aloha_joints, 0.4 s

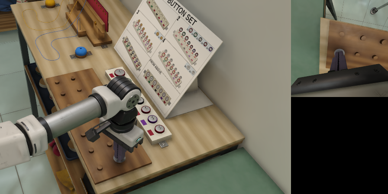R joints 63 102 -90 105 -78 86 -9, 727 -83 35, 1 0 -100, -77 64 -1, 1. Torso joints 551. Camera 716 -663 774, 8 74 -67, 100 -2 10
[1.096, 1.788, -1.568, 1.824, -1.364, 1.508, -0.149, 0.01, 0.551]

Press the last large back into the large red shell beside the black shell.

[1.063, 1.814, -1.531, 1.807, -1.329, 1.542, -0.201, 0.00, 0.551]
